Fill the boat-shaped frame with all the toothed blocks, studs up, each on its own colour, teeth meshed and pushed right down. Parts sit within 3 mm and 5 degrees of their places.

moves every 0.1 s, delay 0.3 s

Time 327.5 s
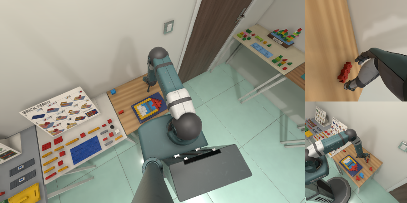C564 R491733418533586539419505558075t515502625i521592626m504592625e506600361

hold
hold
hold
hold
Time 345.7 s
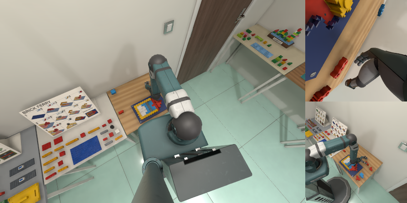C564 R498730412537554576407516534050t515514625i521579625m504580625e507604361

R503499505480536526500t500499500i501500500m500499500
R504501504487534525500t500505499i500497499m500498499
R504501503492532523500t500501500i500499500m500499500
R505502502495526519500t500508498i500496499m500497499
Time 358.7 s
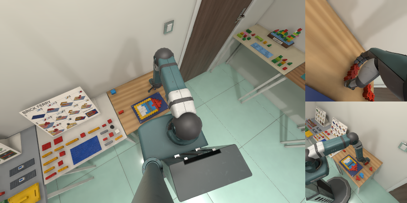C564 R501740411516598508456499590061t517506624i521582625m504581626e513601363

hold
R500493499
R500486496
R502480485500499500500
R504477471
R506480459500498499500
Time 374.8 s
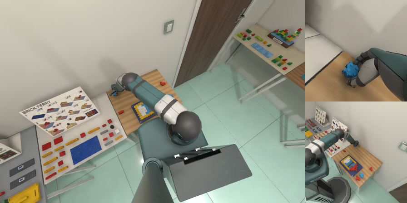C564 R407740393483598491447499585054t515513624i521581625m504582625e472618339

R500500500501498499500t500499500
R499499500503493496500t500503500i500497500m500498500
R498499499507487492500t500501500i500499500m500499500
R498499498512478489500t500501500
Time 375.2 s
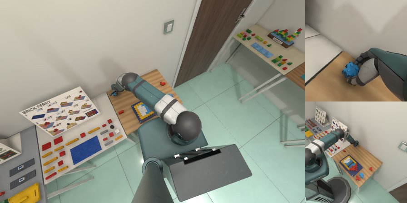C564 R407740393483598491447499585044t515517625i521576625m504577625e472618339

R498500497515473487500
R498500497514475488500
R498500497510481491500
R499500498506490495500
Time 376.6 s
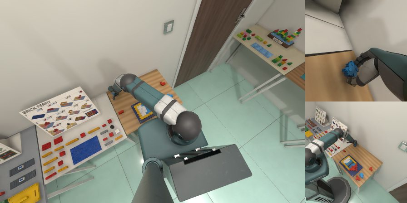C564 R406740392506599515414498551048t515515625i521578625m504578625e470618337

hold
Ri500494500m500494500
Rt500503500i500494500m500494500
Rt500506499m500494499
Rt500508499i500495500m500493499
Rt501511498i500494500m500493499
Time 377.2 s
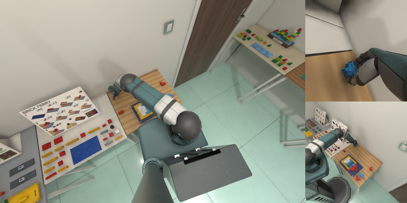C564 R406740392506599515414498551040t516517625i521573626m504572626e470618337

Rt501513498m501493499
Rt501515498i499492499m501492498
hold
R500500500
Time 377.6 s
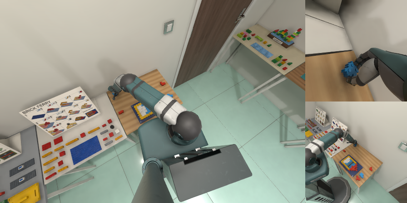C564 R406740392506599515414498551038t516517624i522571626m504570626e470618337

hold
R500499500
R501492500
R505485498
R518480493500501500500
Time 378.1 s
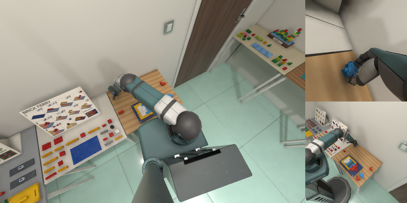C564 R406740392506599515414498551038t516517625i521571626m504570626e470618337

R532480487500502500500
R546484481500503500500
R556488477499504499500
R559491476499505499500
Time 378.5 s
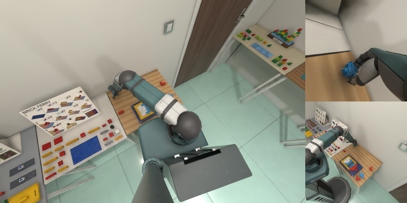C564 R411733390506599515414498552038t516517625i521571626m504570626e471605338

R557494477500505500500
R556497478500505499500
R555500478500505499500
R555501479500506499500
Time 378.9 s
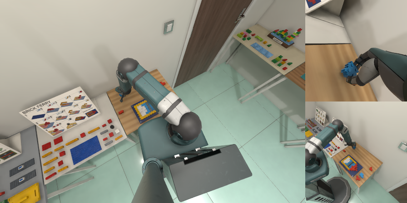C564 R434728380507599514418498557038t516517625i521571626m504570626e475591341

R554500479499507500500
R554500478499507500500
R555502478500508499500
R558504478500509499500
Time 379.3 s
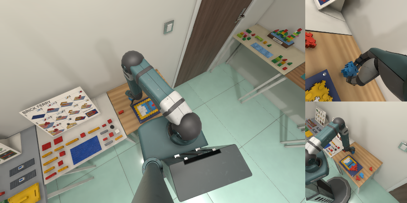C564 R456728371508599514422497563038t516517625i521571626m504570626e481588345

R560505477500510499500
R559505477500511500500
R555505478500512500500
R543505483500510500500
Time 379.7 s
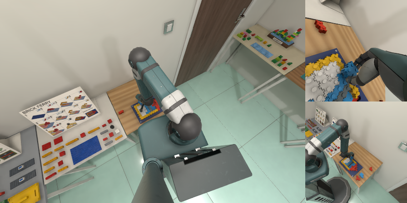C564 R480729361510599513431498572038t516517625i521571626m504570626e490591352

R531504489500508499500
R517502495
hold
hold
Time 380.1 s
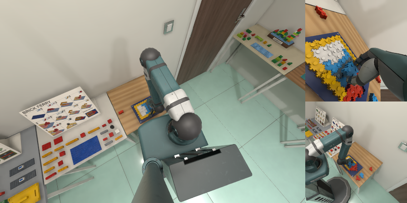C564 R500730352511599511443497582038t516517625i521571626m504570626e500598358

hold
hold
hold
hold
R500503501
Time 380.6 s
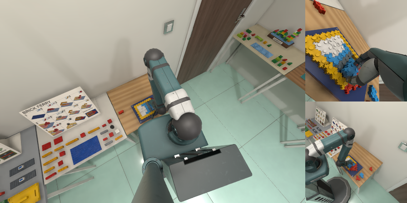C564 R503731351512599511444498583038t516517625i521571626m504570626e501599359

R501507501
R501506501
R500503501
R500502501
hold
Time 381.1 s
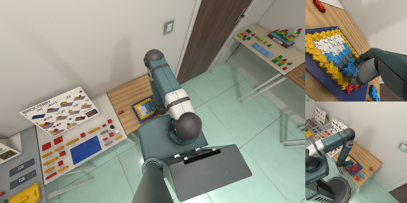C564 R503733352513599511445498583038t516517625i521571626m504570626e501601359

R500501500
R499501499
R500501499
R501501499
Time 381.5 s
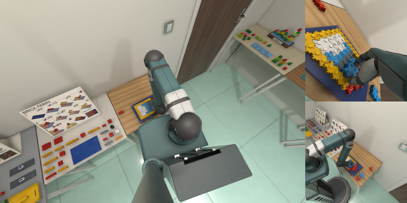C564 R503733352513599511445498583038t516517625i521571626m504570626e501601359

hold
R501502500t499503500i500498499m500498499
R501503500t498505499m499498498
R500504500t498508499
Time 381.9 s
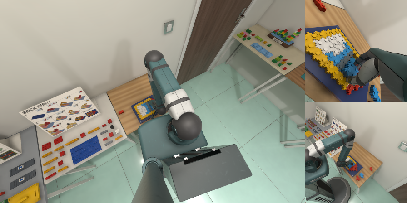C564 R503734352512599511444498583038t516517625i521571626m504570626e501602359

R500504500t499511498i500495499m500496498
R500504501t499513498i500492498m500494498
Rt499514498i500490498m501492498
R500504501
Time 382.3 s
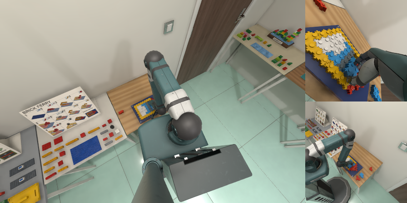C564 R503734352513599510445498583039t515517624i521572626m503571625e501602360

Rt499511499m502492498
hold
Rt499508499i499493499m501494499
Rt499503500i500498500m500498500
Rt500499500i500502500m499501500
Rt500497500i500504500m499503500
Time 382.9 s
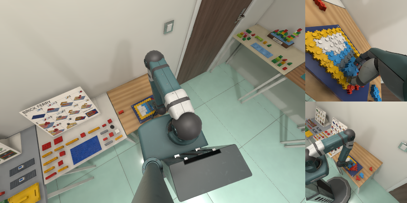C564 R503734352513599510445499583038t516517625i522571626m505570625e502602360

Rt500495500i500505500m499505500
Rt499491500i499510499m500511499
Rt499489500i499508499m500509499
Rt498489500i499504499m500505499
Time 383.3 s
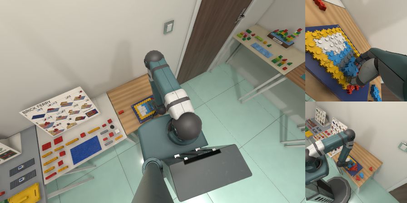C564 R503734352513599510445499583041t516517624i522574626m504573626e502602360

Rt498488500m500501500
Rt498487500i500499500
R500501499t497487500
R500490499t497488500
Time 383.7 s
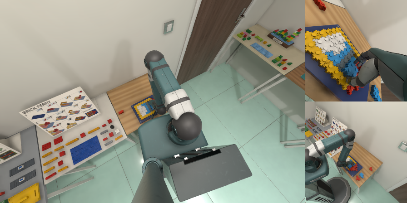C564 R503735352513599510445499583051t516515624i521582625m504582625e502602359

R501478498501499499500t500503500
R506478492498494494500t501508500
R511487486495488488500t501509500
R513495483493485485500
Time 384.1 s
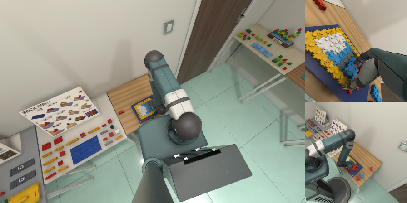C564 R503732352513599510444498583064t514502624i521581625m504582625e502598359

R513499484493485486500
R508504490495490492500
R503507497498496497500
R501509500
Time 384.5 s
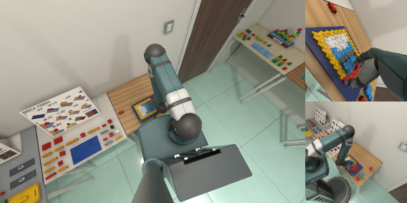C564 R508727346527596507432514572055t515511624i521581625m504582625e503590358

R500509500
R500509500
R500509500
R500509500i500501501
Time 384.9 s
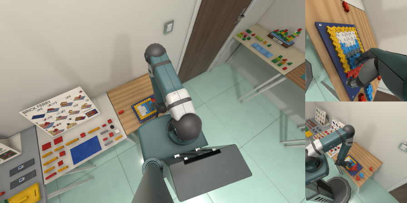C564 R510730344532595506429520567055t515511624i521581625m504582625e503593359

R500510500
R500510500
R501510500i501503500
R503510500i502505501
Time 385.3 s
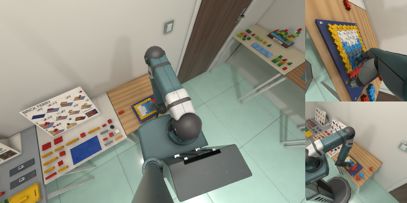C564 R509733344532595506429520567054t515512624i521580625m504582625e502597359

Ri502507501
Ri503509501
Ri503510502
R505507499i503511502
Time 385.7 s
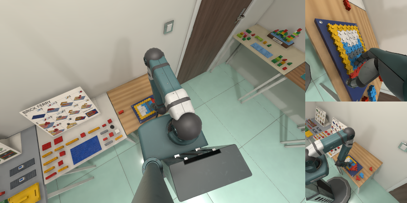C564 R508734345530595508428517568052t515512624i519576624m504582625e501598359

R504499499i504512502
R504491502i504513501
R505491513499502498500i505510500
R507495525501504499500i501499500
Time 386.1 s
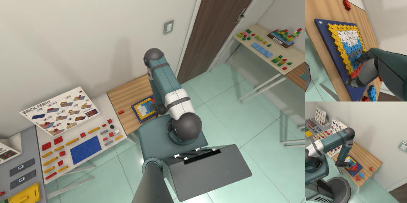C564 R508734344530595508428517568052t515512624i519578625m504582625e501598359

R508499540503505499500i499494500
R509501551505505499500i497493499
R510501558505505499500
R511501561506504499500
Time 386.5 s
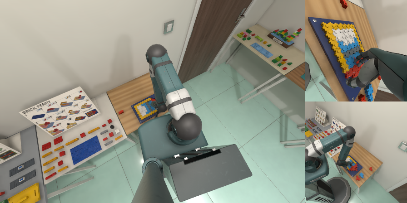C564 R510731351532595507431518570057t515512624i524587626m504582625e507592360

R511501560506503499500
R510502558506502499500
R510501559506502499500
R511501560506501498500
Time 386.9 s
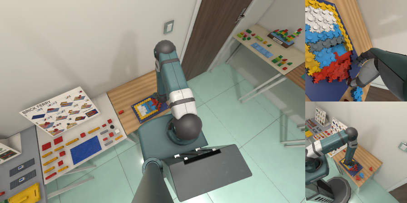C564 R515732376534593512436514576055t515512624i521582625m504582625e516590362

R510501559506501498500
R509501554506501498500
R507501543506500499500
R505500532504500499500
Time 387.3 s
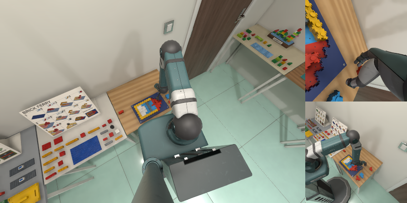C564 R519732401536591518438509578055t515512624i521582625m504582625e522593364

R503500517
R501500506501500500500
hold
hold
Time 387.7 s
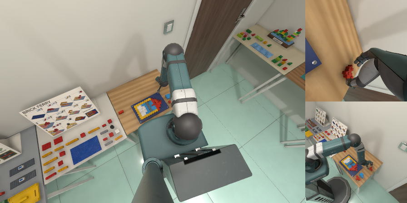C564 R522733418538590523439505579055t515512624i521582625m504582625e525597364

hold
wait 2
R500508499
R500516499
R500519499
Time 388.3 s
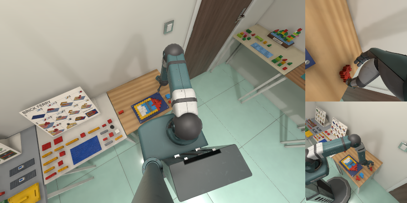C564 R522733419538589524439505579055t515512624i521582625m504582625e525597364

R499515500501499500500
R499509500
hold
R500500500500500500500
